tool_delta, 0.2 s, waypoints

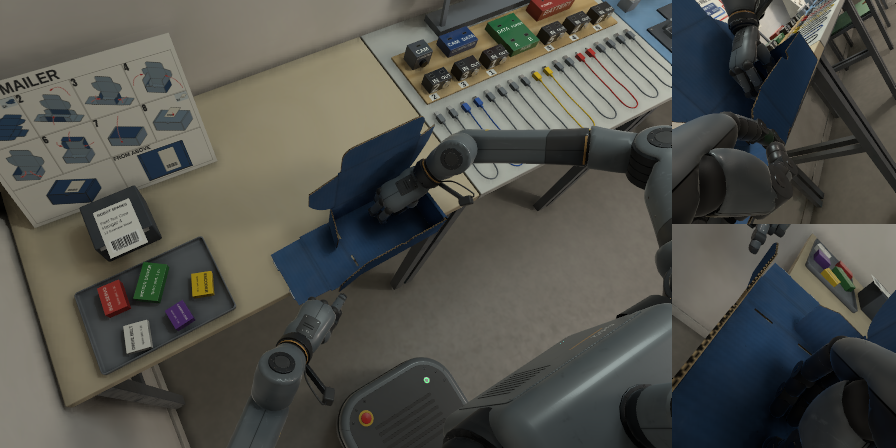R 191 922 460, -5 100 8, -92 -2 -40, 17, tips 17 31 123, 25 63 124, 6 66 124, -13 40 66. L 40 923 205, 11 97 22, -42 25 -87, 0, tips 35 -77 94, 30 -110 120, 6 -40 65, -13 -38 59. Base. Camera 1791, 6 90 42, 100 -7 0

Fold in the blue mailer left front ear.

R500496508501500500504t500497501i500502501m500500500r500500500 L507480518499501501500t499500500i500499500m500500500r500500500 B500500500
